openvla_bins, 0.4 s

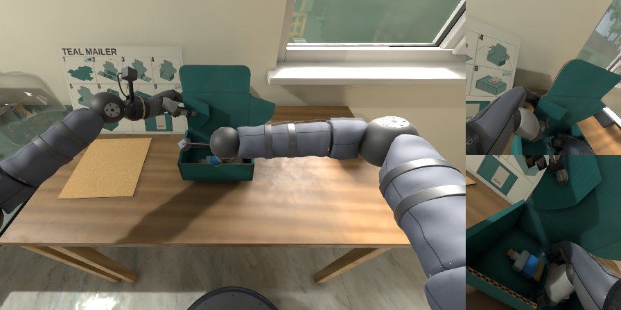R -29 20 654, -1 64 77, 2 -77 64, 77, tips 13 0 124, 21 92 126, 4 92 125, -13 92 122, -28 94 108. L -115 -130 591, 86 34 37, -2 75 -66, 3, tips 15 -42 119, 22 -60 123, 6 -60 122, -10 -40 61, -21 -40 55. Base. Head 0 49. Camera 1301, 0 -66 -75

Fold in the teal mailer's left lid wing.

128 128 128 128 128 128 197 130 130 129 128 128 128 128 128 128 128 128 128 128 128 128 131 128 129 128 128 128 0 128 122 125 128 131 127 128 133 127 128 127 126 127 127 125 128 128 128 128 128
